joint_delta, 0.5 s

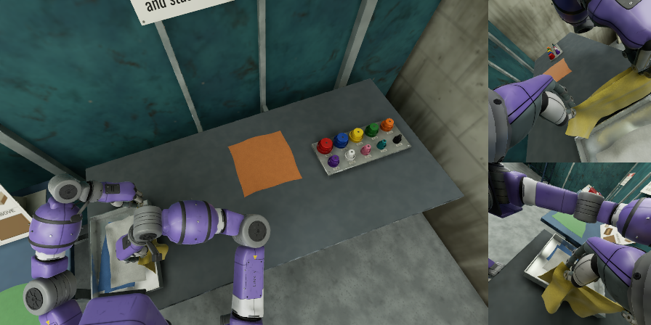R joints 144 27 -63 101 115 -83 -7, 437 30 168, -1 -1 -100, 0 100 -1, 0, tips 18 47 121, 23 60 125, 5 52 125, -10 43 55. L joints 147 18 -70 53 117 -94 -45, 607 31 173, 0 -1 -100, 1 100 -1, 0, tips 19 -45 121, 23 -59 124, 3 -46 123, -10 -43 56. Torso joints 190. Base. Camera 206 -297 989, 46 -7 -88, -30 -95 -8

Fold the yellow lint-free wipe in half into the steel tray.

R496493496500493506503500t499513494i499491497m500491495r500499501 L493509501512498503499500t499487494i499506498m502507496r500501500 B500500500
